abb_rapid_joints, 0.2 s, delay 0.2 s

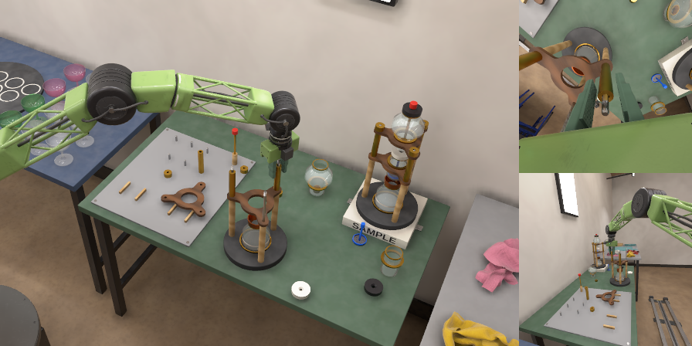R joints 11 55 52 0 73 -119, 1086 -196 269, 0 0 -100, 95 32 0, 33. Torso joints 571. Base. Camera 559 -1426 1556, 26 67 -69, 95 -32 4
MoveAbsJ [10.8,55.0,52.0,0.1,73.1,-119.5], vmax, fine, tool0;
g_MoveTo 33.2;
Set_torso [571.1];
Set_base [0.0,0.0,0.0];

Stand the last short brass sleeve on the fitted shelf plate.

MoveAbsJ [10.8,54.1,48.5,0.1,77.5,-119.5], vmax, fine, tool0;
